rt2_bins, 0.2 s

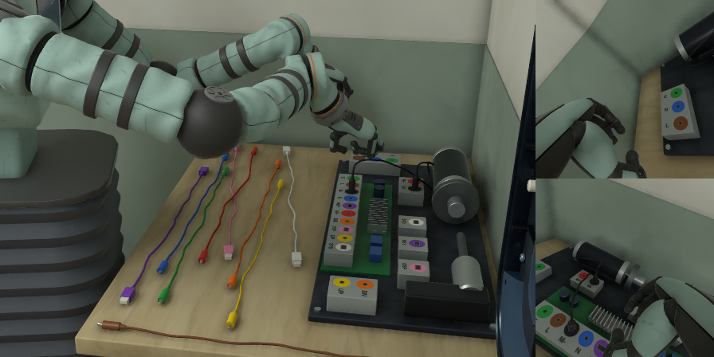R 587 11 983, 2 43 -90, 96 -24 -10, 15, tips 14 20 91, 14 58 91, 5 37 62. L 597 287 977, 6 8 -100, -91 -40 -9, 16, tips 14 -20 90, 14 -59 91, 5 -37 63. Base. Camera 308 -1218 1484, 9 91 -40, 100 -10 1

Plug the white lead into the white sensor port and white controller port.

0 109 109 125 99 125 133 208 128 128 128 128 128 128 128 128 128 114 144 123 141 133 112 205 128 128 128 128 128 128 128 128 128 128 128 128
